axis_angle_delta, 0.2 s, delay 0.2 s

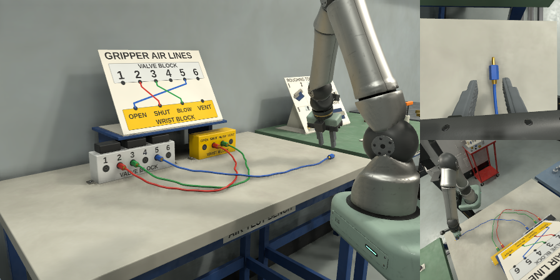R -42 -435 945, -33 -25 -91, -60 80 0, 36. Base. Camera 594 714 1262, -17 -96 -24, -99 17 0

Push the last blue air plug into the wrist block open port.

position: -1.4 -0.1 -1.6; rotation: -0.17 0.10 -0.98 2.4
